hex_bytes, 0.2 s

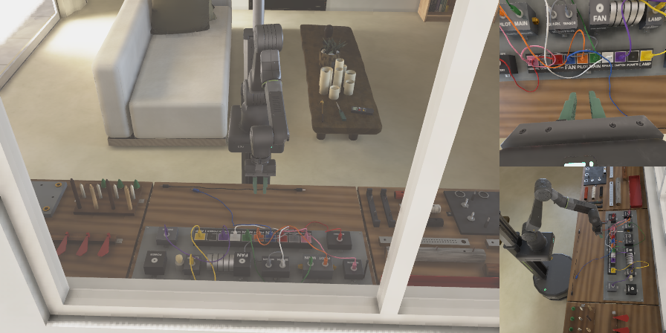R 43 1221 1381, 0 99 -15, -100 0 -2, 24. Base. Camera 1422, 0 63 78, 100 0 0

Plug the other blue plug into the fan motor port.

7079047D78236D2699C92800800800
